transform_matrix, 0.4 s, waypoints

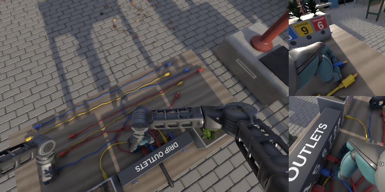R 257 -15 30, -25 -43 -87, -30 89 -35, 14, tips 17 26 107, 17 68 107, 6 43 74, -10 40 66. L 236 476 -4, -2 39 -92, 99 13 3, 2, tips 17 -33 105, 19 -58 105, 6 -43 71, -10 -40 63. Base. Camera 217 -11 793, 39 -8 -92, -19 -98 0
right matrix: -0.920 -0.300 -0.254 0.257 -0.170 0.886 -0.432 -0.015 0.354 -0.354 -0.865 0.030; gripper: 0.014; thumb: 0.017 0.026 0.107; index: 0.017 0.068 0.107; middle: 0.006 0.043 0.074; ring: -0.010 0.040 0.066
left matrix: -0.133 0.991 -0.019 0.236 0.910 0.130 0.393 0.476 0.392 0.035 -0.919 -0.004; gripper: 0.002; thumb: 0.017 -0.033 0.105; index: 0.019 -0.058 0.105; middle: 0.006 -0.043 0.071; ring: -0.010 -0.040 0.063
base: 0.000 0.000 0.000

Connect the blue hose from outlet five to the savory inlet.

right matrix: -0.909 -0.341 -0.241 0.270 -0.213 0.875 -0.435 -0.006 0.360 -0.344 -0.867 0.060; thumb: 0.017 0.026 0.106; index: 0.017 0.068 0.108
left matrix: -0.238 0.969 -0.065 0.234 0.889 0.245 0.387 0.463 0.391 0.035 -0.920 0.032; gripper: 0.000; thumb: 0.018 -0.039 0.102; index: 0.019 -0.052 0.104; middle: 0.006 -0.043 0.066; ring: -0.010 -0.040 0.059
